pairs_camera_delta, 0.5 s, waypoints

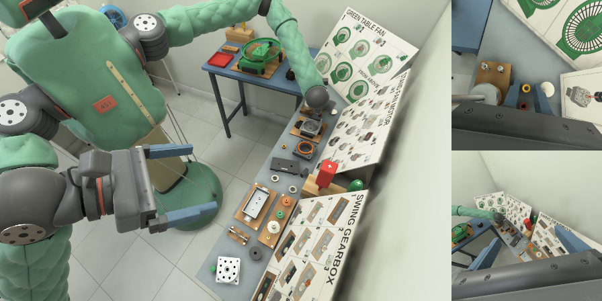R -49 42 351, 88 -10 46, 38 72 -58, 110. L 464 -204 1016, 52 1 86, 76 45 -47, 27. Camera 824, -18 -55 -81

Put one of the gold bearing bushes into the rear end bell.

R: position x=+0 y=+0 z=+0 rotation rx=+0.0 ry=+0.1 rz=-0.1 | L: position x=+0 y=+0 z=+0 rotation rx=-0.3 ry=+0.3 rz=-0.1 grip=-20
